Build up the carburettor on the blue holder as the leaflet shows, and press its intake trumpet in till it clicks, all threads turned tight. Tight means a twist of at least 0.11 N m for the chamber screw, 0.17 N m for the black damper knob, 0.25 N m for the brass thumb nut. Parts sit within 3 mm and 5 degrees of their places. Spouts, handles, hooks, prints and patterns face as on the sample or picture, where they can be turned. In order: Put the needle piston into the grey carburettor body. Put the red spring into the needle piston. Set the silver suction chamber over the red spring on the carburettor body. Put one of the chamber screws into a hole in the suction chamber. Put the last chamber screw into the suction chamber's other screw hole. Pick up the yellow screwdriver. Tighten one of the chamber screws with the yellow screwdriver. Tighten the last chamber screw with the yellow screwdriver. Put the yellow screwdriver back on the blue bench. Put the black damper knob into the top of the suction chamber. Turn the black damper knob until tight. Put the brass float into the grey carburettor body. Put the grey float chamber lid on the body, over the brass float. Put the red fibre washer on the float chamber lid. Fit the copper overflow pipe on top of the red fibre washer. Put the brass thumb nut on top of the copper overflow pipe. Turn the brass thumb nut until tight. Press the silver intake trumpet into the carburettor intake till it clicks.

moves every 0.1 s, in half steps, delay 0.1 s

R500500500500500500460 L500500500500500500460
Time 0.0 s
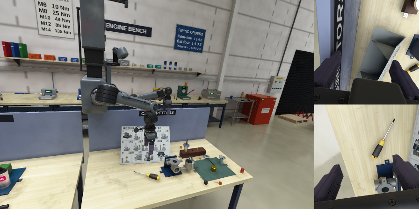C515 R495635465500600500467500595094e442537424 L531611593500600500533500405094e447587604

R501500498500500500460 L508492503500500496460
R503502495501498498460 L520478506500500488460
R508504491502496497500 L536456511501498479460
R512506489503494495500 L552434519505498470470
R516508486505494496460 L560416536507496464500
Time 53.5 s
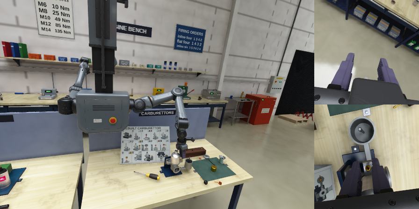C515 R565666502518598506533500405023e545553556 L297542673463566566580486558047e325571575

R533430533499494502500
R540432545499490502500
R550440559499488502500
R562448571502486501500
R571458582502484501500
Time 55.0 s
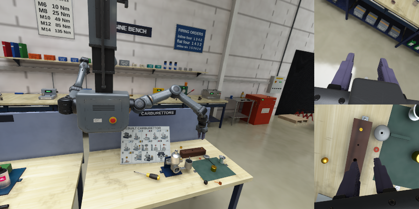C515 R620660563514598514569500428029e544555561 L297542673463566566580486558047e325571575

R551586557501488498500
R542588546501490498500
R530584534501492498500
R519566519
R509546508
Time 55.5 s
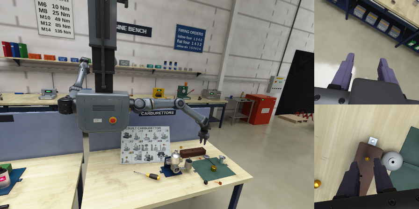C515 R630681575513598515575500434029e551578550 L297542673463566566580486558047e325571575

R505524503
hold
hold
hold
R498514499
R497528501
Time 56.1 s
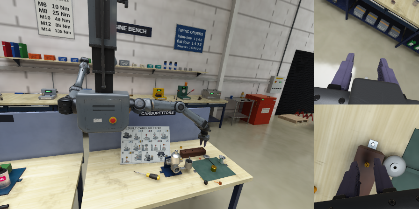C515 R631685575514598516575500434029e552581549 L297542673463566566580486558047e325571575

R497534501500498500500
R499532502
R501522503
R500510500
hold
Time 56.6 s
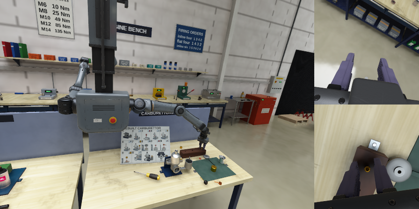C515 R630692576513598516576500435029e552587546 L297542673463566566580486558047e325571575

hold
hold
R500500500500500500480
hold
hold
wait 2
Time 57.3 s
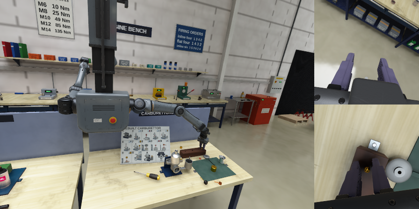C515 R630692576513598516576500435011e552587546 L297542673463566566580486558047e325571575

hold
hold
R500500500500500500497
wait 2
R500482500
R498462499500504500500
R484448487501518503500
R463444469502536511500
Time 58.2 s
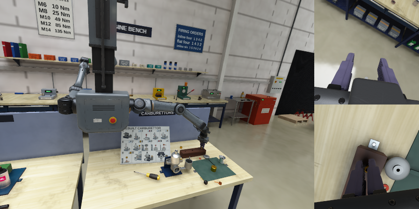C515 R629685575514598515572501430010e551579550 L297542673463566566580486558047e325571575

R443446449504558517500
R430454436503574518500
R423458431503582518500
R421462430503582518500e474428519
R423462431500582519500
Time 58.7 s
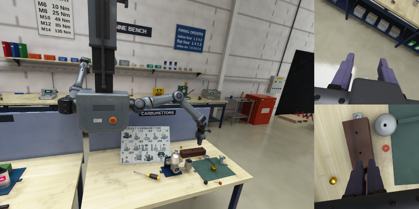C515 R612673560508599512519510402010e545556559 L297542673463566566580486558047e325571575

R423464431498582518500
R423464431496582517500
R421464430495582516500
R420464432495582516500e475448494
R422464433494582513500e475452494
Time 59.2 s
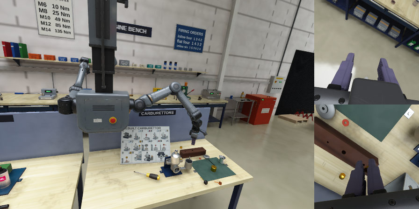C515 R591663541501600507443506418010e538540558 L297542673463566566580486558047e325571575

R423462431492582512500e476454489
R421462430491582513500e476456485
R421464430491582513500e476460485
R422464433490582512500
R422464433486582510500
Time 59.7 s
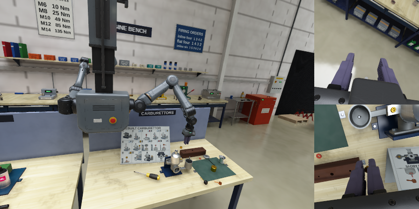C515 R569652523494600502402494483010e531527555 L297542673463566566580486558047e325571575

R423464431486582507500
R423462431486582507500e481478497
R423462431486580507500e493508526
R425462432484580506500e503526540
R425468432482580505500e512530529
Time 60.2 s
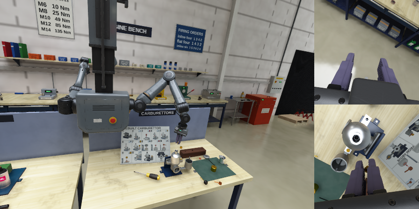C515 R548641504487599497419491558010e527525558 L297542673463566566580486558047e325571575

R430486438482574505500e518524505
R440512445485566505500e529522485
R460548462489546502500
R480580480494524501500
R493592493497510501500
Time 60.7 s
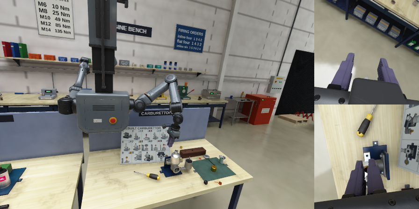C515 R532645490481598494465499594010e536534554 L297542673463566566580486558047e325571575

R501590498
R503570502
R502546501
R502524501
hold
